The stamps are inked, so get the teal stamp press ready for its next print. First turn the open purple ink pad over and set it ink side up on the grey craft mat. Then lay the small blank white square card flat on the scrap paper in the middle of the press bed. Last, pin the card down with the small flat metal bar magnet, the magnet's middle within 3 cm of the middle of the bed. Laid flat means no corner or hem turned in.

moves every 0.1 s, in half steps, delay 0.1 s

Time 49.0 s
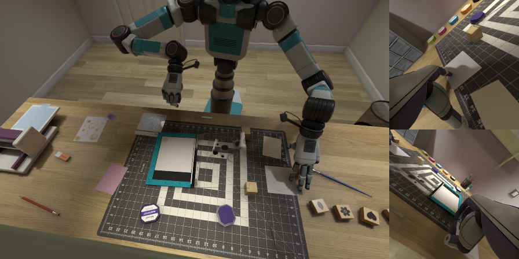C553 R478644385497597477488477403006t517530604i518566605m507536586r491531578l481532571e411610463 L588658325502599513512486598093t517515621i523387615m504351598r483358592l474446607e632635408

L499480492498498504500
L488486481499498512500
L479492470498496518500
L474496462494496523500
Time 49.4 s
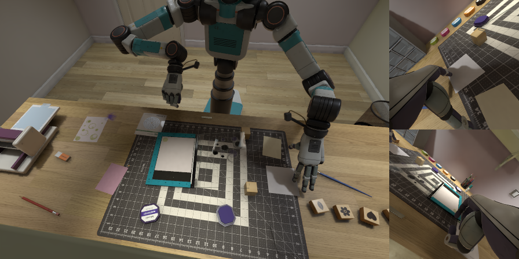C553 R478644385497597477488477403006t517530604i518566605m507536586r491531578l481532571e411610463 L587655322496599513512488599093t517515621i523387615m504351598r483358592l474446607e629635405

L472498458494496527500
L472500460494494527500
L477500464494494523500
L481500470496496518500
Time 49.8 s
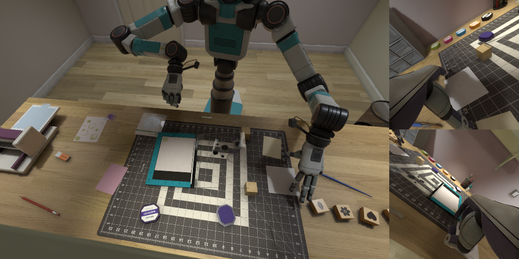C553 R478644385497597477488477403006t517530604i518566605m507536586r491531578l481532571e411610463 L580655313477597509510493599093t517515621i523387615m504351598r483358592l474446607e623638403

L488500479497496512500
L493500493
hold
hold
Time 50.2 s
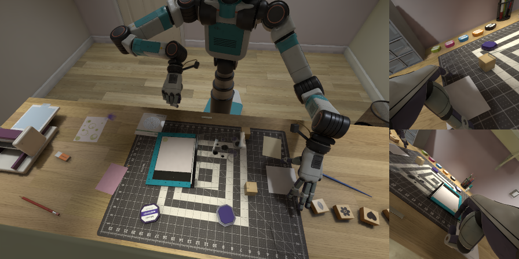C553 R478644385497597477488477403006t517530604i518566605m507536586r491531578l481532571e411610463 L577655309470595507508496600093t517515621i523387615m504351598r483358592l474446607e621639402

hold
L500502500
L500502502
L500506500
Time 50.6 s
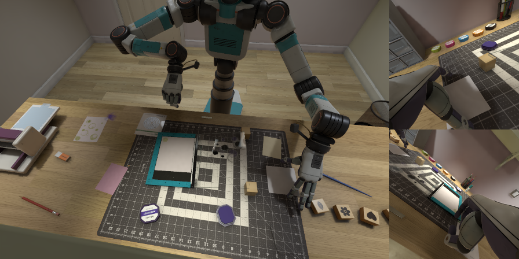C553 R478644385497597477488477403006t517530604i518566605m507536586r491531578l481532571e411610463 L578655309470595506508496600093t517515621i523387615m504351598r483358592l474446607e621639403

L498506500
L498504500
L498504500
L500504500500498500500
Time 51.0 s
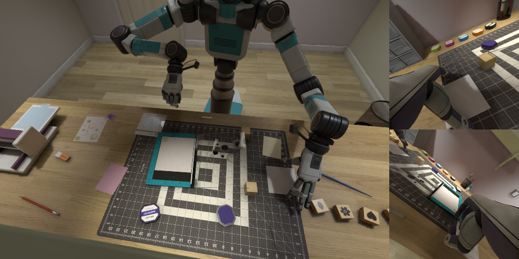C553 R478644385497597477488477403006t517530604i518566605m507536586r491531578l481532571e411610463 L577657309470595507508496600093t517515621i523387615m504351598r483358592l474446607e621639403

L500506502
L500506502
R502500500 L502508502
L502506502
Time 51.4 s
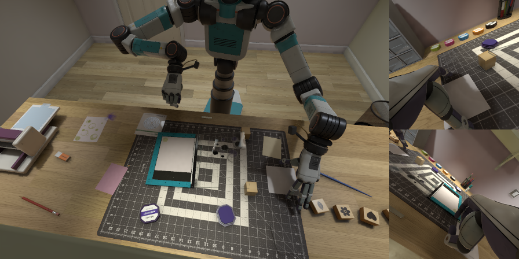C553 R478644385497597477488477403006t517530604i518566605m507536586r491531578l481532571e411610463 L577658309470595506507496600093t517515621i523387615m504351598r483358592l474446607e621640403

L500504500
L500502500
L500502500
L500502500
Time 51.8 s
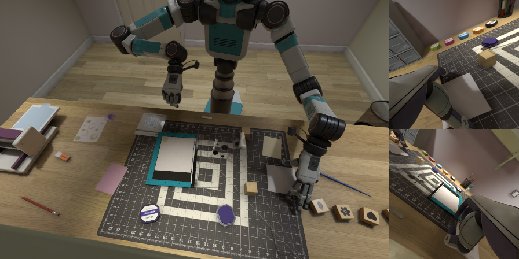C553 R478644385497597477488477403006t517530604i518566605m507536586r491531578l481532571e411610463 L578659309470595506507496600093t517515621i523387615m504351598r483358592l474446607e621640403

hold
Ll499498500
Ll498495501
R500498502 L500500502
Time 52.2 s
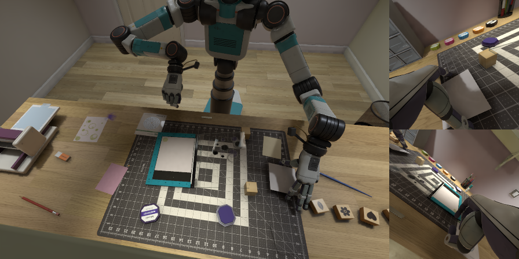C553 R478644384497597477488477403006t517530604i518566605m507536586r491531578l481532571e411610463 L577659309470595506507496600093t517515621i523387615m504351598r483358592l474447607e621640403

hold
L500502500l499497500
R502500498 L502502500
Lt501503499i499502501l500498500
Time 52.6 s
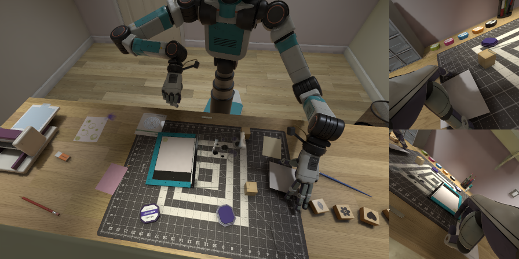C553 R478644385497597477488477403006t517530604i518566605m507536586r491531578l481532571e411610463 L577659309470595506507496600093t517515621i523387615m504351598r483358592l473443607e621640403

Lt499499501i499508504l500500501
Lt498495501l500503500
L500500500l501506499
Ll501507498
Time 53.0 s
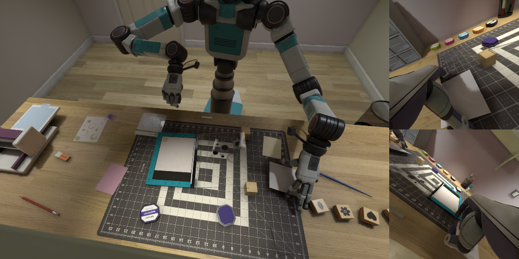C553 R478644385497597477488477403006t517530604i518566605m507536586r491531578l481532571e411610463 L578659309470595506507496600093t515513621i522394618m504351598r483358592l474445607e621640403

L498500500t505492502l501506498
Ll500499500
Lt505493501l499496501
L500500500t505495501
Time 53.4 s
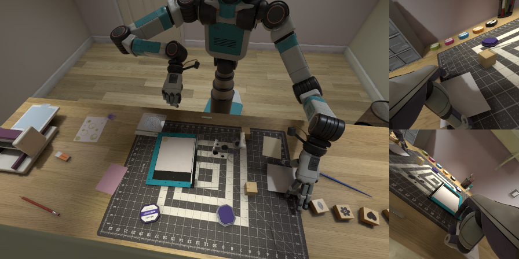C553 R478644385497597477488477403006t517530604i518566605m507536586r491531578l481532571e411610463 L577659309470595507507495600093t519510622i522394618m504351598r483358592l475450606e621640403

Lt505496501
Lt505497501
Lt498497501
Lt493496501
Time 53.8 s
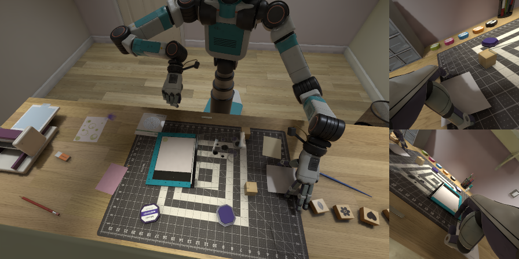C553 R478644385497597477488477403006t517530604i518566605m507536586r491531578l481532571e411610463 L577659309470595506507496600093t524508622i522393618m504351598r483358592l475448606e621640403

Lt492496500
R500498500 Lt499497501
L502494502t506498500
L500484500t505498501
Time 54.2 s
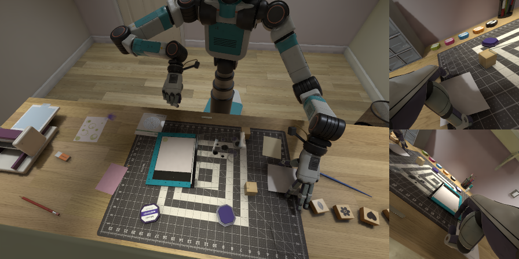C553 R478644385497597477488477403006t517530604i518566605m507536586r491531578l481532571e411610463 L578659309470595506507495600093t520507622i522393618m504351598r483358592l475447606e621640403

L498472498t503497500
R500498502 L498464500t494497500
L498464500t492498500
L500466500t492498500
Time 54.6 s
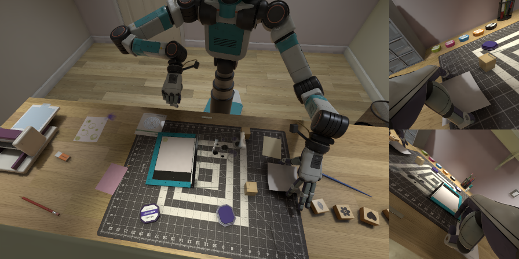C553 R478644385497597477488477403006t517530604i518566605m507536586r491531578l481532571e411610463 L577653309470595506507496600093t521505622i522394618m504351598r483358592l475447606e621638401

L502478502
R502500500 L504490502
hold
hold
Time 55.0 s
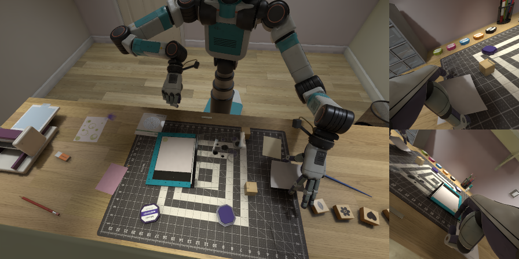C553 R478644385497597477488477403006t517530604i518566605m507536586r491531578l481532571e411610463 L578649309470595506507496600093t515504622i522394618m504351598r483358592l475447606e621637400

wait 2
L498500500
hold
L498498500
hold
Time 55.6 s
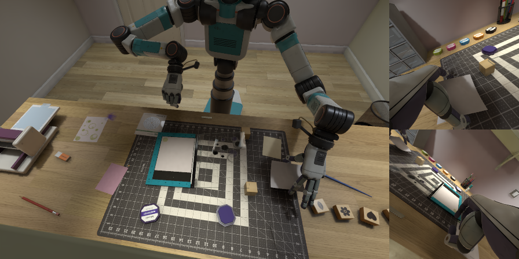C553 R478644385497597477488477403006t517530604i518566605m507536586r491531578l481532571e411610463 L577650309470595506507496600093t515504622i522394618m504351598r483358592l475447606e621637400

hold
hold
L500500500
R500500500 L502500500
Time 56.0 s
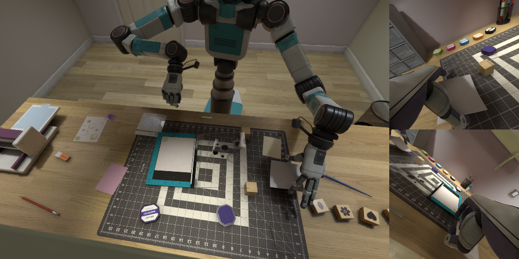C553 R478644385497597477488477403006t517530604i518566605m507536586r491531578l481532571e411610463 L577650309470595506507496600093t515504622i522394618m504351598r483358592l475447606e621637400

L500490502
R500498502 L498470502
L494454503
L490446503
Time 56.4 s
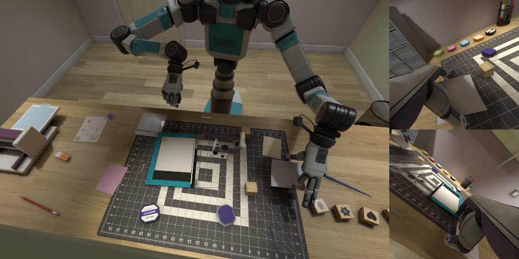C553 R478644385497597477488477403006t517530604i518566605m507536586r491531578l481532571e411610463 L577644309470595506507496600093t515504622i522394618m504351598r483358592l475447606e621635399

L480442506500498502500
L465442509
L443456513500498500500
L425476519500496500500
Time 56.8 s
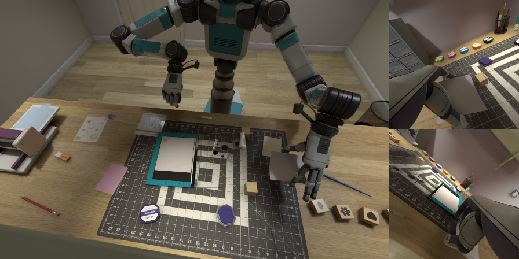C553 R478644385497597477488477403006t517530604i518566605m507536586r491531578l481532571e411610463 L569633311469595506505496600093t515504622i522394618m504351598r483358592l475447606e617631394

R500500500 L412494522500496502500
L404502525500496502500
L398506525500496502500
L396506526500496502500
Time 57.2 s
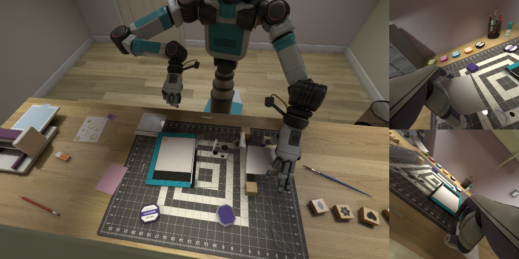C553 R478644385497597477488477403006t517530604i518566605m507536586r491531578l481532571e411610463 L548633316468595505502496600093t515504622i522394618m504351598r483358592l475447606e606634391

L394506528500494504500
L394506526
L396506528500496502500
R500498502 L396506528500494502500
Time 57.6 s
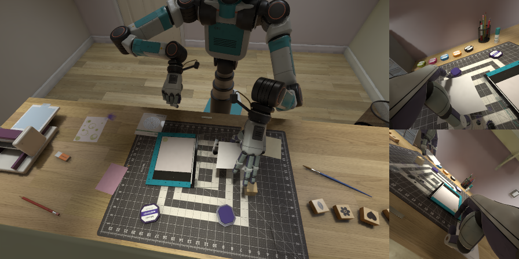C553 R478644385497597477488477403006t517530604i518566605m507536586r491531578l481532571e411610463 L525634322466594504498495600093t515504622i522394618m504351598r483358592l475447606e592637390

L396506526498494502500e431500494
L394508526500496502500e429496496
L396506526500496502500e426494501
L400504525500496502500e437486496
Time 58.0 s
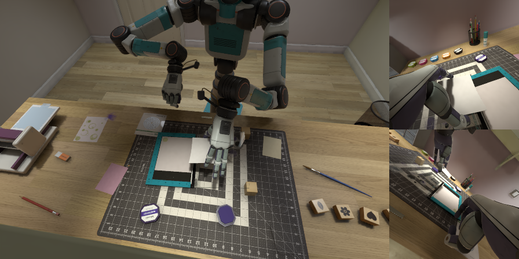C553 R478644385497597477488477403006t517530604i518566605m507536586r491531578l481532571e411610463 L502636327465594502494495600093t515504622i522394618m504351598r483358592l475447606e576636389

L408506525500496502500e457474488
L418508522500496502500e464470485
L433518518498496502500e468484497
L453538512
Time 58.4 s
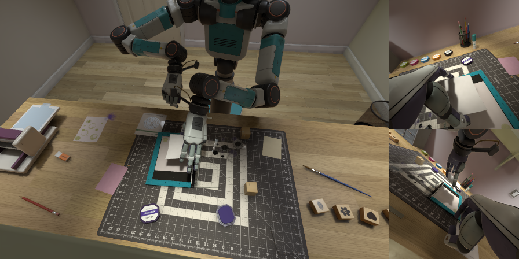C553 R478644385497597477488477403006t517530604i518566605m507536586r491531578l481532571e411610463 L484638332464593501491496600093t515504622i522394618m504351598r483358592l475447606e566631387

L470550507500498502500
L484552503
L492546503
L496540502
